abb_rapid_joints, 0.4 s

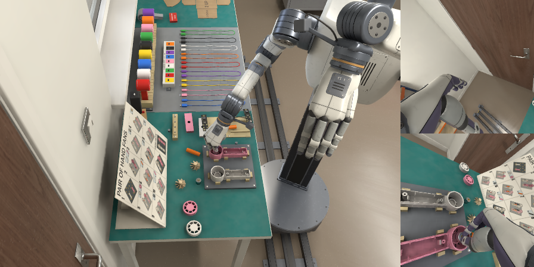R joints -39 13 16 119 10 -54 9, 271 -375 71, -13 -7 -99, 97 -23 -12, 0, tips 15 39 125, 17 53 126, 6 44 69, -10 41 60, -22 40 55. L joints 127 -3 -83 49 -95 95 -128, 598 -68 757, 0 0 -100, -100 0 0, 96, tips 15 12 123, 21 -106 124, 4 -106 125, -13 -107 122, -28 -104 102. Torso joints 860. Base. Camera 1110 -102 1342, -55 -23 -80, -41 91 2
T_ROB_R: MoveAbsJ [-38.6,13.3,15.5,119.4,10.0,-54.4,8.5], vmax, fine, tool0;
T_ROB_R: g_MoveTo 0.0;
T_ROB_R: Set_thumb [14.9,39.5,125.0];
T_ROB_R: Set_index [16.7,52.8,125.7];
T_ROB_R: Set_middle [6.3,43.6,68.7];
T_ROB_R: Set_ring [-9.9,41.0,60.4];
T_ROB_R: Set_little [-21.8,40.3,54.9];
T_ROB_L: MoveAbsJ [126.5,-3.1,-82.8,49.3,-95.1,95.1,-127.8], vmax, fine, tool0;
T_ROB_L: g_MoveTo 96.0;
T_ROB_L: Set_thumb [15.0,12.0,123.1];
T_ROB_L: Set_index [21.1,-105.7,124.2];
T_ROB_L: Set_middle [4.0,-106.2,125.3];
T_ROB_L: Set_ring [-12.6,-106.9,121.5];
T_ROB_L: Set_little [-28.2,-104.4,102.2];
Set_torso [860.0];
Set_base [0.0,0.0,0.0];

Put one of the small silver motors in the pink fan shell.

T_ROB_R: MoveAbsJ [-38.0,13.8,14.4,117.3,9.0,-53.4,9.4], vmax, fine, tool0;
T_ROB_R: g_MoveTo 0.3;
T_ROB_R: Set_thumb [15.8,44.9,123.5];
T_ROB_R: Set_index [17.5,47.4,123.9];
T_ROB_R: Set_middle [6.3,43.6,69.4];
T_ROB_R: Set_ring [-9.9,41.1,60.6];
T_ROB_R: Set_little [-21.4,39.9,55.3];
T_ROB_L: MoveAbsJ [126.5,-3.1,-82.9,49.5,-95.1,95.1,-127.7], vmax, fine, tool0;
Set_torso [860.9];
Set_base [-0.1,-0.1,0.0];
